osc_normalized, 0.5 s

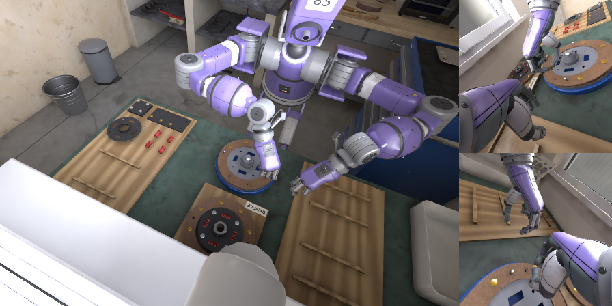R 521 56 79, -2 -2 -100, 75 66 -3, 0, tips 17 35 106, 19 56 108, 7 44 66, -10 41 59. L 522 188 73, 0 0 -100, -69 72 0, 43, tips 14 -18 124, 23 -75 126, 6 -76 126, -10 -40 66. Base. Camera 960 51 730, -57 -17 -80, -39 92 7

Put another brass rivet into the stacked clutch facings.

[0.009, 0.033, -0.154, 0.000, 0.000, 0.000, 1.00, 0.000, 0.000, 0.000, 0.000, 0.000, 0.000, 0.000, 0.000, 0.000, 0.000, 0.000, 0.000, 0.000, 0.000, 0.000, 0.000, 0.000, 0.000, 0.10, 0.000, 0.000, 0.000, 0.000, 0.000, 0.000, 0.000, 0.000, 0.000, 0.000, 0.000, 0.000, 0.000, 0.000, 0.000]
